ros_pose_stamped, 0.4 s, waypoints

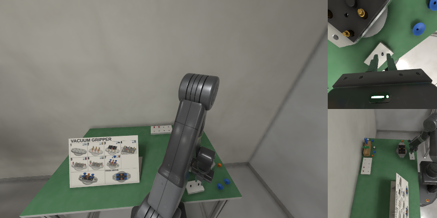R 260 -248 908, 0 0 -100, -64 -77 0, 24. Base. Camera -79 -9 1601, 87 -7 -49, -8 -100 0
pose: {position: {x: 0.2601, y: -0.2484, z: 0.9083}, orientation: {x: 0.941, y: -0.339, z: 0.001, w: 0.000}}
gripper: {position: 0.0240}
base: {forward: 0.0000, left: 0.0000, turn_left: 0.000}

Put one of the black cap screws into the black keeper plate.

pose: {position: {x: 0.2583, y: -0.2478, z: 0.8880}, orientation: {x: 0.942, y: -0.335, z: 0.000, w: 0.001}}
gripper: {position: 0.0000}
base: {forward: 0.0000, left: -0.0005, turn_left: 0.000}
